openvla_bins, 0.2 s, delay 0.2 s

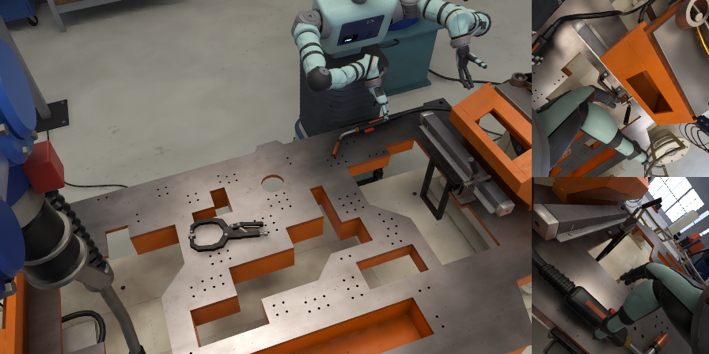R 475 -273 2001, 9 64 76, 35 70 -63, 81, tips 12 -10 103, 18 88 105, 3 89 105. L 714 -341 1625, 44 80 -40, 10 -49 -87, 81, tips 13 10 103, 18 -89 104, 3 -89 105. Base. Camera 1435, -6 -66 -75

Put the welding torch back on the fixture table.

120 123 111 134 129 107 254 128 128 128 128 128 128 128 128 128 128 128 128 128 128 128 255 128 128 128 128 128 128 128 128 128 128 128 128
